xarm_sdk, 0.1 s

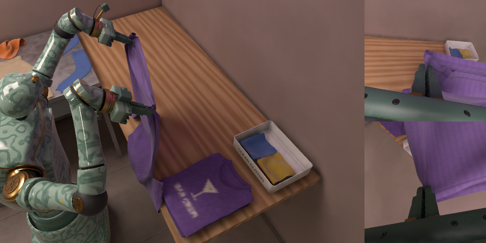R 554 -201 1310, 82 0 -57, 1 100 1, 3. L 554 198 1305, 82 0 -57, 0 -100 0, 4. Base. Camera 516 -827 1984, 15 63 -77, 96 -26 -3
right.set_servo_cartesian([554.3, -201.0, 1309.7, 179.5, 55.2, 179.2])
right.set_gripper_position(25)
left.set_servo_cartesian([554.4, 197.6, 1305.4, -179.5, -55.0, -0.5])
left.set_gripper_position(27)
base.move(0.0, 0.0, 0.0)

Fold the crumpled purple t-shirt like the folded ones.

right.set_servo_cartesian([550.1, -199.8, 1312.0, 179.7, 55.6, 179.5])
right.set_gripper_position(8)
left.set_servo_cartesian([550.2, 198.7, 1307.5, -179.7, -55.2, -0.3])
left.set_gripper_position(6)
base.move(-28.8, 5.8, 1.2)
